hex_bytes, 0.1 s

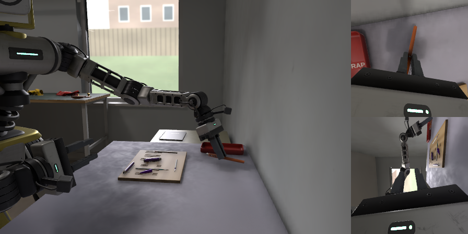R -210 194 604, 51 -10 85, 21 98 -1, 28. L 160 297 863, 40 89 -23, -52 1 -85, 11. Base. Camera 334, 0 19 98, 100 0 0

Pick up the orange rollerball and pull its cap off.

800800800800800800BF07FF86F75B7EB7FB8CFFFF800800800
